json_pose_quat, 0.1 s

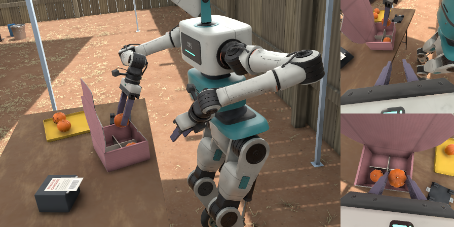R 464 -47 928, 41 3 -91, 8 -100 0, 63. L 324 286 974, 18 -67 -72, -97 -26 0, 39. Base. Camera 706 1440 1633, -27 -86 -42, -94 34 -9
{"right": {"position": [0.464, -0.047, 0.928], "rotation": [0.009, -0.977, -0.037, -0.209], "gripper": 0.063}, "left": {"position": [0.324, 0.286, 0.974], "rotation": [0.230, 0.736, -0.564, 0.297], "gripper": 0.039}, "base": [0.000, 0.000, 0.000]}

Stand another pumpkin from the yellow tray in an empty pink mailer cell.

{"right": {"position": [0.464, -0.047, 0.917], "gripper": 0.057}}
